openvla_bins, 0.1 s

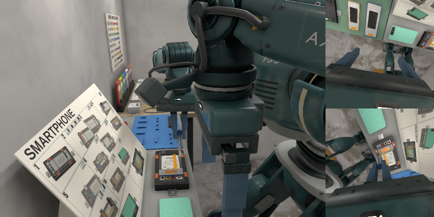R 46 68 605, 5 93 36, -99 0 15, 13. L 74 95 299, 5 94 35, -1 -35 94, 110. Base. Camera 1248, -5 -94 -35

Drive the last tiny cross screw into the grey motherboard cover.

129 129 128 128 128 128 0 128 128 128 128 128 128 255 128 128 128
